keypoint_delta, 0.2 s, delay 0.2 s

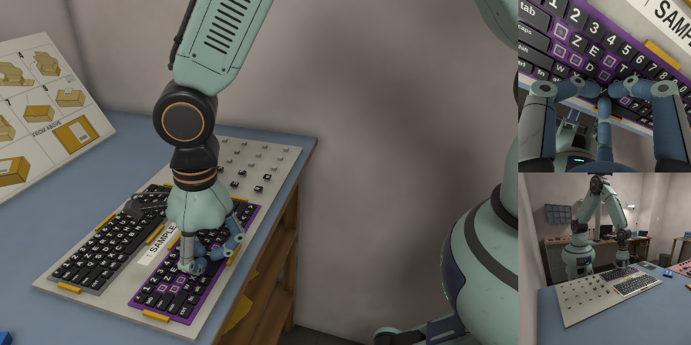R -93 420 428, 0 100 0, 32 1 95, 13, tips 0 -15 133, 13 7 133, -12 7 133. Base. Camera 435, -1 52 85, 100 2 0

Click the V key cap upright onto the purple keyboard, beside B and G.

R500500500497500493502500507t500495500i504503500m496502500
